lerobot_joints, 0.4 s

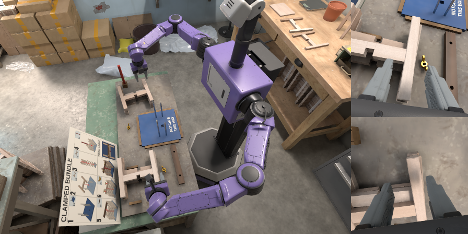R joints 100 82 79 113 56 108 85, 443 -382 137, 0 -1 -100, -100 -2 0, 51. L joints 94 54 73 68 119 93 -123, 570 268 141, -9 -74 -67, -99 12 1, 50. Torso joints 748. Base. Camera 567 557 1042, -19 -52 -83, -93 38 -2
{"right_j1.pos": 100.2, "right_j2.pos": 81.6, "right_j3.pos": 79.4, "right_j4.pos": 113.0, "right_j5.pos": 56.2, "right_j6.pos": 108.0, "right_j7.pos": 85.4, "right_grip.pos": 54, "left_j1.pos": 94.0, "left_j2.pos": 54.0, "left_j3.pos": 72.6, "left_j4.pos": 67.8, "left_j5.pos": 118.9, "left_j6.pos": 93.1, "left_j7.pos": -123.0, "left_grip.pos": 54, "t1.pos": 748.3, "forward.pos": 0.0, "left.pos": 0.0, "turn_left.pos": 0.0}

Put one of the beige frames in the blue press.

{"right_j1.pos": 99.8, "right_j2.pos": 81.4, "right_j3.pos": 79.2, "right_j4.pos": 112.6, "right_j5.pos": 56.6, "right_j6.pos": 107.4, "right_j7.pos": 86.3, "right_grip.pos": 54, "left_j1.pos": 93.9, "left_j2.pos": 54.0, "left_j3.pos": 72.6, "left_j4.pos": 67.8, "left_j5.pos": 118.9, "left_j6.pos": 93.2, "left_j7.pos": -123.0, "left_grip.pos": 54, "t1.pos": 748.4, "forward.pos": 0.0, "left.pos": 0.0, "turn_left.pos": 0.0}
